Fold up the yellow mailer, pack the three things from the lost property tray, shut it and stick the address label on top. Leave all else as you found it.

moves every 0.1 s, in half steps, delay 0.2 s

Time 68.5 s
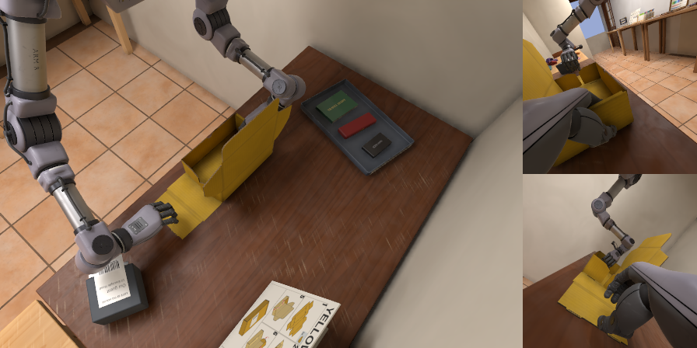C561 R438734337533587536559451564030t515524625i522570625m505569625r487570621l467570609e378660361 L500739423477596517570505571004t518449622i523429625m505430624r487431622l467431609e470671474

hold
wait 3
R496500500
hold
R498500498
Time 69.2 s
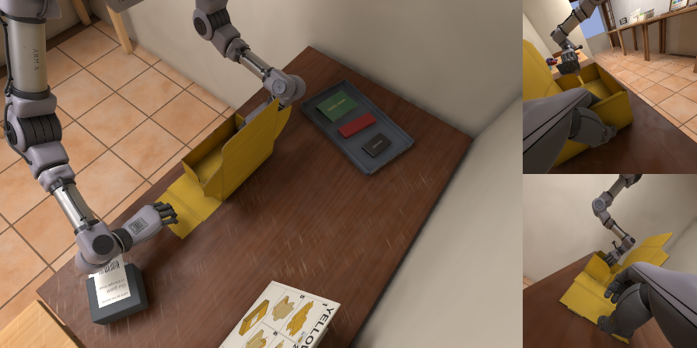C561 R438734338532588536559452565030t515524625i522570625m505569625r487570621l467570609e378660362 L500739423477596517570505571004t518449622i523429625m505430624r487431622l467431609e470671474

hold
R500504498
R504516500
R508524500498500500500
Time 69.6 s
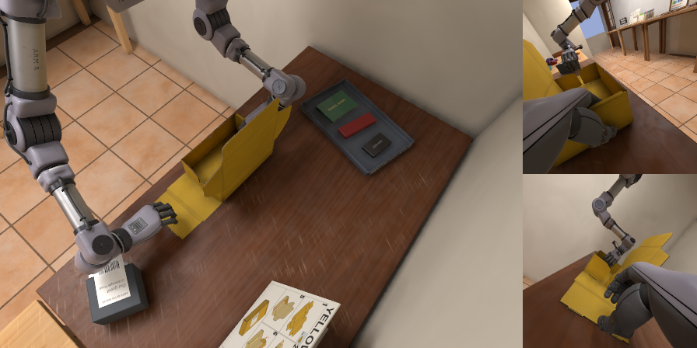C561 R438734337532588535559452565030t515524625i522570625m505569625r487570621l467570609e378660361 L500739423477596517570505571004t518449622i523429625m505430624r487431622l467431609e470671474

R510522503
R508514506
R509504511
R511502517
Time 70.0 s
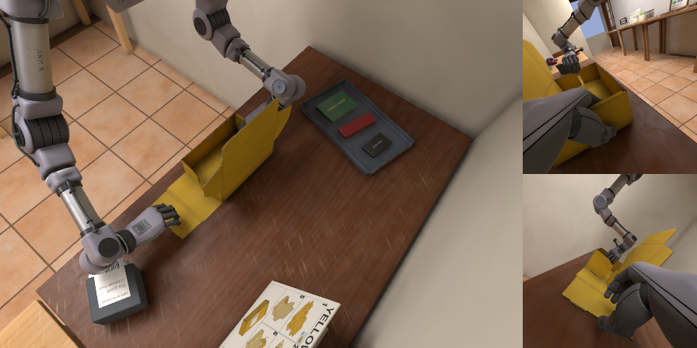C561 R439738338532588535559452565030t515525624i522570625m505569625r487570621l467570609e383662361 L500739423477596517570505571004t518449622i523429625m505430624r487431622l467431609e470671474

R511502517t500498500
R509500515t500499500
R509496513
R505492510
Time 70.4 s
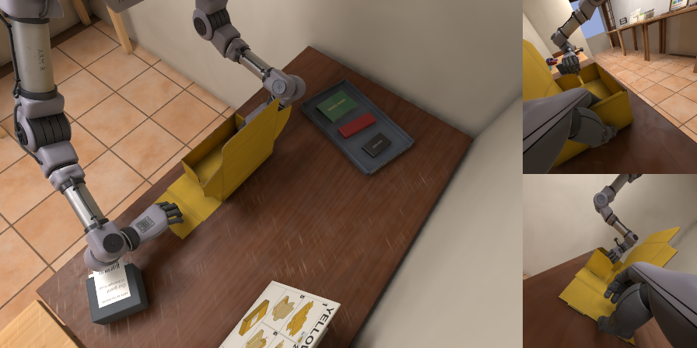C561 R441738340532588534560453565031t515523624i522570625m505569625r487570621l467570609e382663364 L500739423477596517570505571004t518449622i523429625m505430624r487432622l467431609e470671475

R506484508t501506500
R506476506t501509499
R508470508t502511499
R509466513t502513498
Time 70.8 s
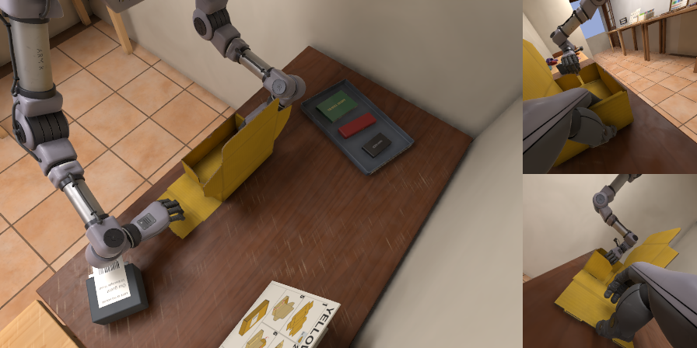C561 R442736341531589534560454565038t514517625i522570625m505569625r487570621l467570609e380663365 L500739423477596517570505571004t518449622i523429625m505430624r487432622l467431609e470671475

R513466519t502515498
R517466523t502516498
R523468527t502518497
R526470532t503519497
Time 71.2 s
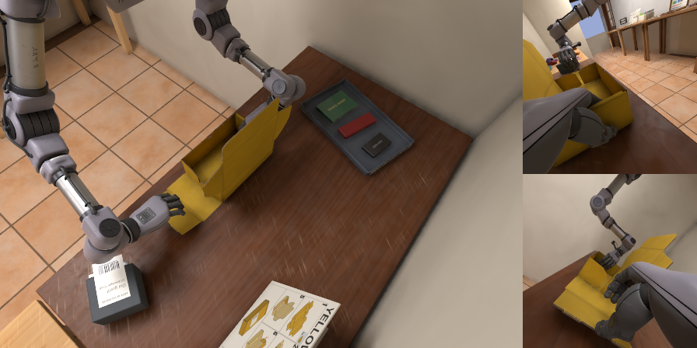C561 R443729343531589534560454566038t514516625i522570625m505569625r487570621l467570609e375661366 L500739423477596517570505571004t518449622i523429625m505430624r487432622l467431609e470671475

R530476538t503521496
R526488534t502521496
R504508508t502515497
R479518479t501504500 Lt500486493
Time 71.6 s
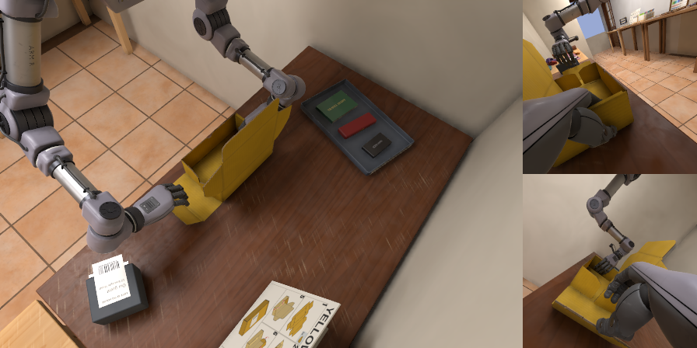C561 R447721347531589533560455566030t515524624i522570625m505569625r487570621l467570609e371661369 L500739422477596517570505571004t518449622i523430625m505430624r487432622l467431609e470671475

R466524464t501497502
R462534464t500493503
R458552472t500490503
R457560488t500490502
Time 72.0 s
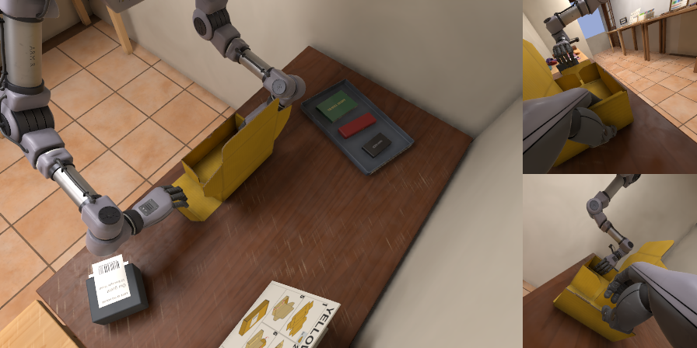C561 R445724344532588534559453565015t516539621i522570625m505569625r487570621l467570609e372660367 L500739423477596517570505571004t518449622i523429625m505430624r487432622l467431609e470671475

R463552510t499491501
R473538525t499493501
R485518517
R494506504
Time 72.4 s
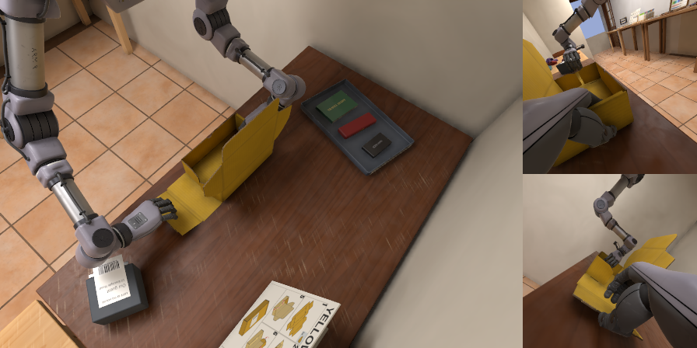C561 R436735342533588535559452565027t516528624i522570625m505569625r487570621l467570609e376661365 L500739423477596517570505571004t518449622i523429625m505430624r487432622l467431609e470671474

hold
hold
R512500529502500500500t500498500i500502500m500502500r500502501l500502500
R527500560502500498500t500495500i501505500m500506500r500506501l499505500
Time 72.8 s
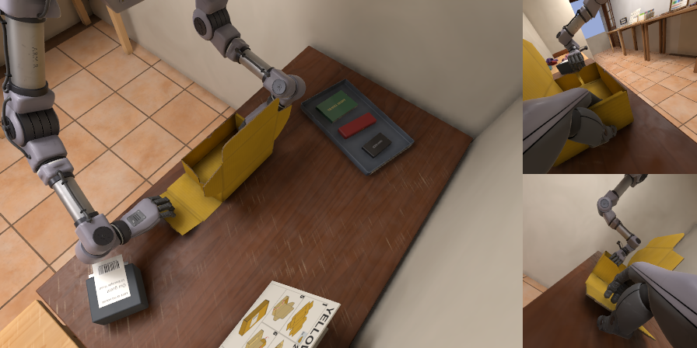C561 R434738344532588535559453565030t515524625i522570625m505569625r487570621l467570609e375661366 L500739423477596517570505571004t518449622i523429625m505430624r487432622l467431609e470671474

R538498568502500496500t500491500i501509500m500509500r499509500l498508500
R541490556504500496500t500488500i501510500m500511500r499510500l498509500
R534466540506500496500t500489499l498507500
R524442529506500494500t500492499m500504500
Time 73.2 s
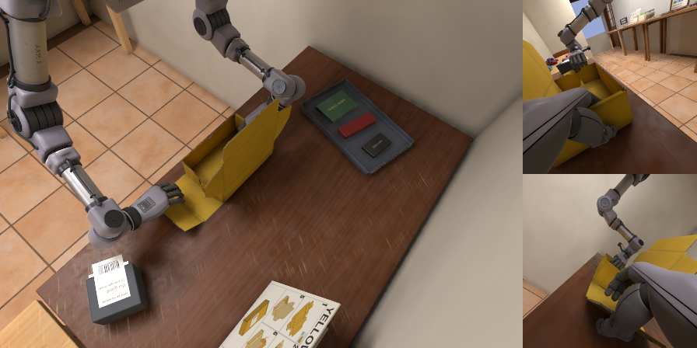C561 R441737356534587536559451564043t515518625i523576625m505576625r487577622l466577610e374663374 L500739422477596516570505571004t518448621i523429625m505430624r487431622l467431609e470671474

R526426532t500495499
R534422542t500499500
R545430555t500503500
R553446563t500505500
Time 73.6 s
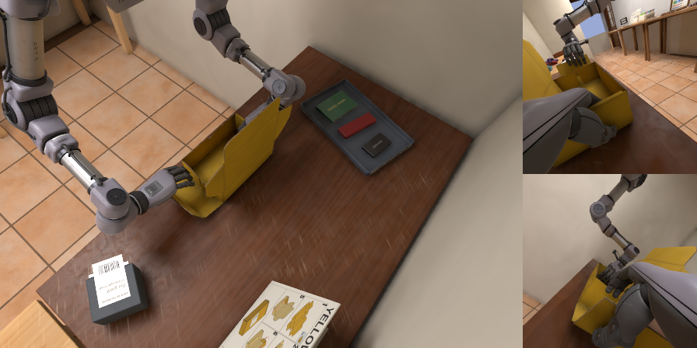C561 R448724363535585538557448563062t515505624i524581625m505582625r486582622l465582610e370663379 L500739422476596516570505571004t518449621i523429625m505430624r487431622l467431609e470671475

R556464567t501507500
R549480557502500498500t500507501
R515484517506500494500t500507501
R474482470510500493500
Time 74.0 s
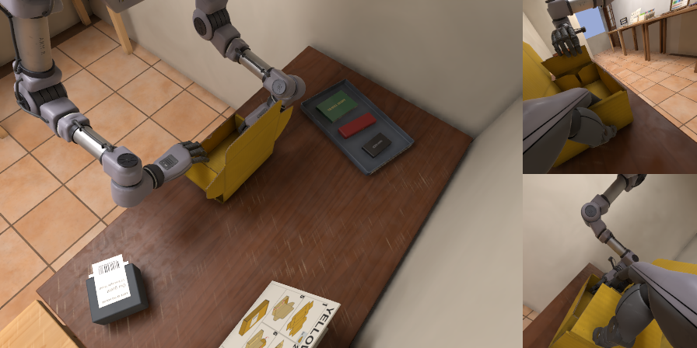C561 R459713377536585539557447563059t515508624i524581625m505582625r486582622l465582610e371665391 L500739422477596516570505571004t518448621i523429625m505430624r487431622l467431609e470671475

R442482435513500491500t500504500
R434486422513500487500
R429496416513500489500
R432508418511500491500t500499500
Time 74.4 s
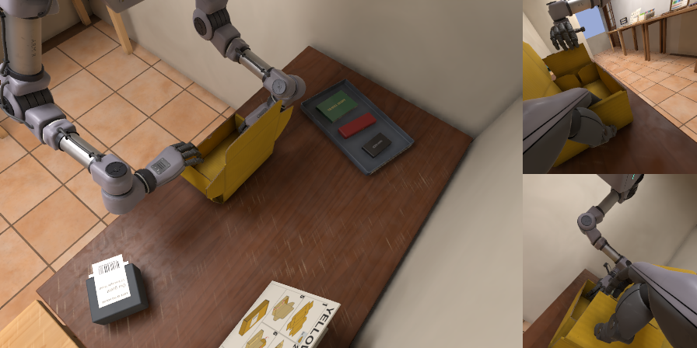C561 R453709370541580545554439559053t515513625i524581625m505582625r486582622l465582610e366662384 L500739422477596516570505571004t518448621i523429625m505430624r487431622l467431609e470671474

R432520420508500492500t500498500
R436532424
R449550441
R464558458500500500500
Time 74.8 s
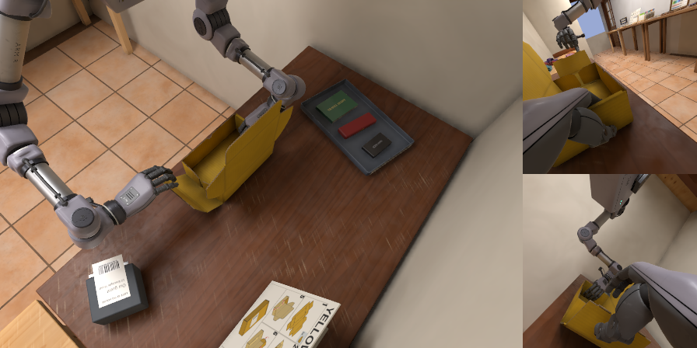C561 R438711352546573550550432554054t515513624i524581625m505582625r486582622l465582610e361654366 L500739422477596516570505571004t518448621i523429625m505430624r487431622l467431609e470671474

R481540479
hold
hold
hold
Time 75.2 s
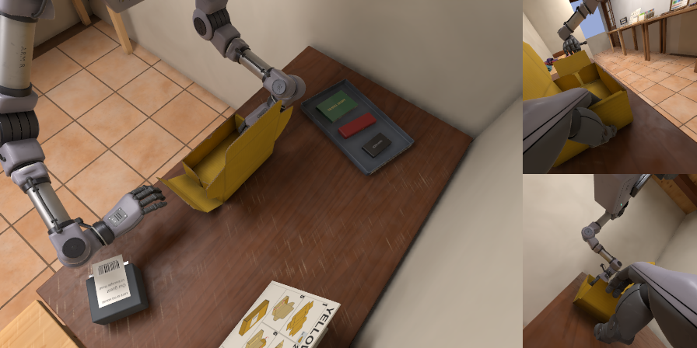C561 R431720344547573550549431553054t515512624i524581625m505582625r486582622l465582610e368656361 L500739422477596516570505571004t518448621i523429625m505430624r487431622l467431609e470671474

hold
R498502500
R509516511498498502500
R532542528496498504500
R548548543496498504500
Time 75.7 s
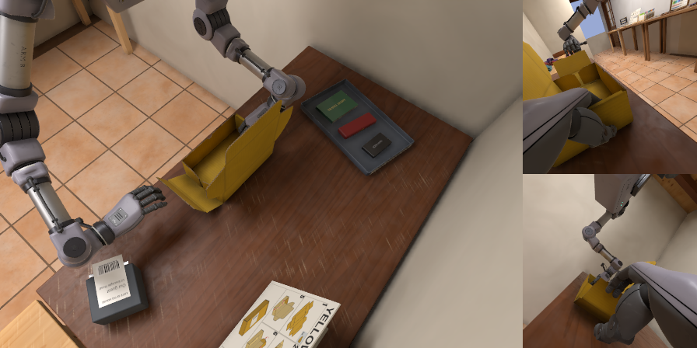C561 R431721344546573550549432554054t515512624i524581625m505582625r486582622l465582610e368656361 L500739422477596516570505571004t518448621i523429625m505430624r487431622l467431609e470671474

R549528549500498500500
R543506552502500498500
R545496557504500496500
R545486555506500494500
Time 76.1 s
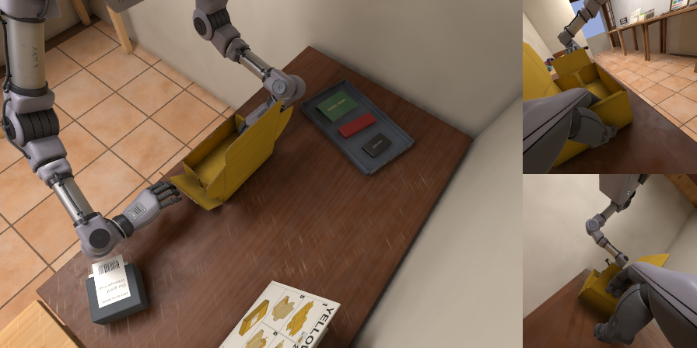C561 R440728352544574550549433556054t515512624i524581625m505582625r486582622l465582610e376662367 L500739422477596516570505571004t518448621i523429625m505430624r487431622l467431609e470671474

R543476552
R537474548
R537474546i500502500
R536480542496500504500i500503500
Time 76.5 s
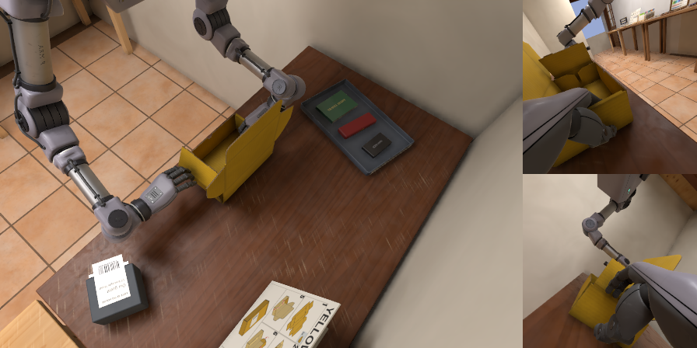C561 R450726365547571552547430553054t515512624i523580625m505582625r486582622l465582610e377665376 L500739422477596516570505571004t518448621i523429625m505430624r487431622l467431609e470671474

R534492542489500511500i500504500
R526504534481500517500i500502500
R517512521477500521500i500500501
R511516515473500523500i500499500
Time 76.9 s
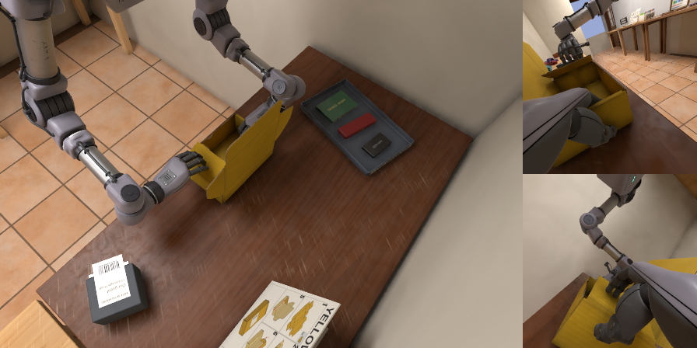C561 R458722374543575550550434556054t515512624i524582625m505581625r486582622l465582610e377667386 L500739422477596516570505571004t518448621i523429625m505430624r487431622l467431609e470671474

R507518510473500525500m500501501
R506520508473500525500
R506522508473500525500
R506524508473500525500
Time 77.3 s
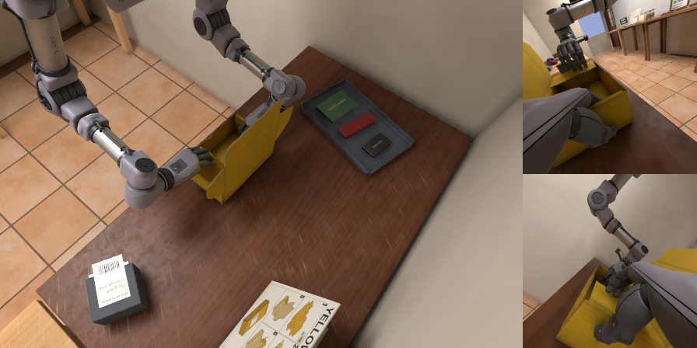C561 R461725377530589534559455567056t515511624i524582625m505582625r486582622l465582610e382669398 L500739422477596516570505571004t518448621i523429625m505430624r487431622l467431609e470671474

R506524506475500525500m500499500
R502518504481500517500
R500508502
Rm500499500
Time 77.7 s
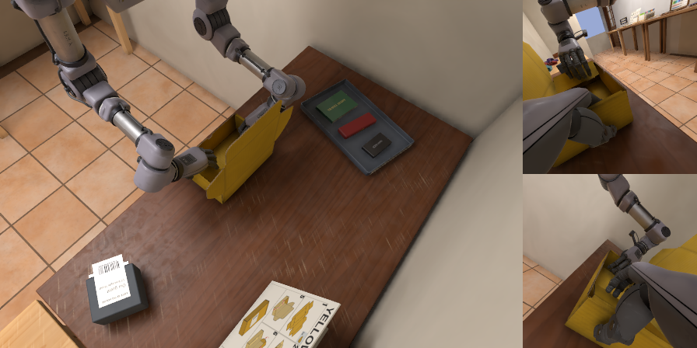C561 R461730378513598515566480573056t515511624i524582625m505583626r486582622l465582610e393670411 L500739422477596516570505571004t518448621i523429625m505430624r487431622l467431609e470671474

R498502500498500502500
Rt500502500
Rm500498499
hold
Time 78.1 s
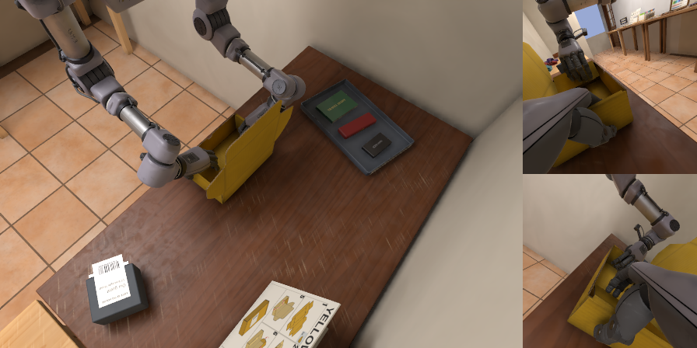C561 R461731378510599510566486574056t515511624i524582625m505583626r486582622l465582610e395670414 L500739422477596516570505571004t518448621i523429625m505430624r487431622l467431609e470671474

R498504500500498502500t501500500i500496500m500499500r500496500l501497500
R498508500496498504500i500495500r500495500l501496500
R496512498496500506500i500499500l501496500
R496512496500500506500t500508500i500498500m500499500r500497500l501497500
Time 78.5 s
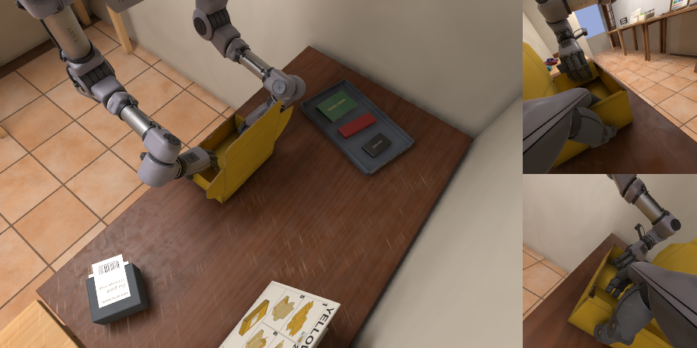C561 R461731378509599510566486574055t515511624i524581625m505582625r486581622l465582610e396670414 L500739422477596516570505571004t518448621i523429625m505430624r487431622l467431609e470671474

R496512494504498508500
R496512494505498510500t500508499i500497500m500498499l500498500
R498510494509496515500t500507499i500496500m500497500l501497500
R498508494511496519500i500496500m500496500r500499500l501497500
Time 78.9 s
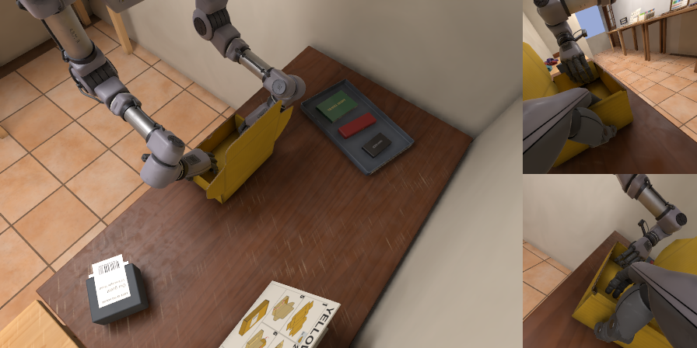C561 R461734377504599510566490575049t515515625i523579625m505581625r487577622l466577610e398670413 L500739422477596516570505571004t518448621i523429625m505430624r487431622l467431609e470671474

R498508492513496523500t500506500i500496500m500496500l501497500
R498508492515494523500t500507500i500495500m500496500r500498500l501497500
R498506492515494525500t500507499i500495499m500496499l501497500
R498504494513496523500t500507499i500494499m500495500r500497499l501496500
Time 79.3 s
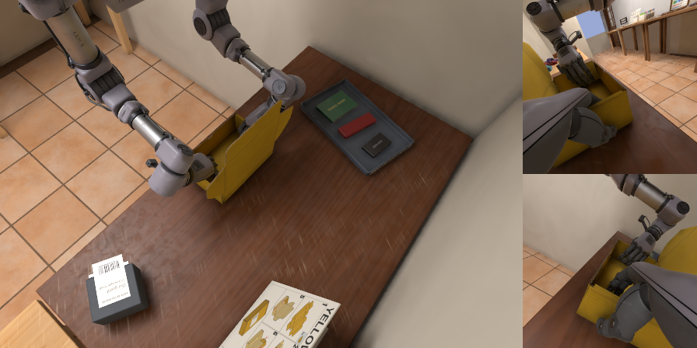C561 R460736376491598518565492576040t515521624i523575625m505577625r487577622l466574610e404671408 L500739422477596516570505571004t518448621i523429625m505430624r487431622l467431609e470671474

R498502494509496519500t500507498i500494499m500495499r500497499l500499500
R496502494507498514500t501507499i500494500m500496500r500496499l500499500
R494502492505498510500t500508498i500493499m500495499l500498500
R491500489t501509498i500493499l500498500
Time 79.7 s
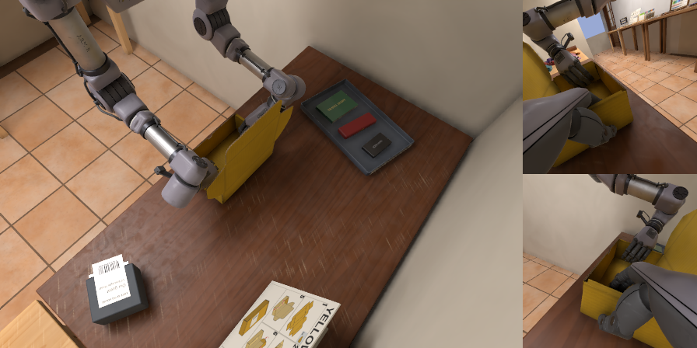C561 R459736375475593526563495578030t515527623i523570625m505573625r487574621l467571610e411671401 L500739422477596516570505571004t518448621i523429625m505430624r487431622l467431609e470671474

R490498491t500509498i499491498m500494499r500497500l500498500
R492498494t500509498i499490498m500493499l500497500
R492498494t500509498i499489498r500497500l500497500
R492496494t501510497i499488497m500492498r500496500l500497500
